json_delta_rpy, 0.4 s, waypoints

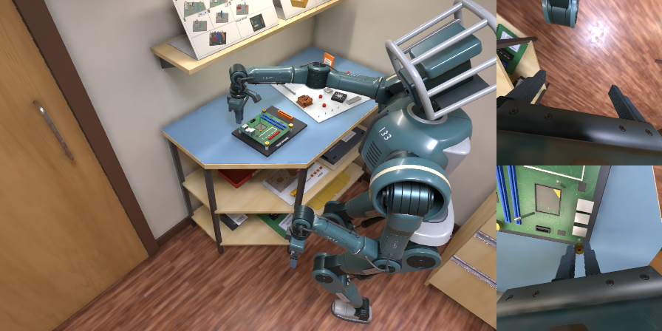R 635 -166 887, 1 0 -100, 2 100 0, 16. L 290 229 670, 0 0 -100, 0 100 0, 110. Base. Camera 274 792 1697, 22 -65 -73, -95 -31 -2

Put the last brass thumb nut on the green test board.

{"right": {"position": {"x": 0.0, "y": 0.0, "z": -16.0}, "grip": 0.08}, "left": {"position": {"x": -0.3, "y": 0.0, "z": -0.4}}}
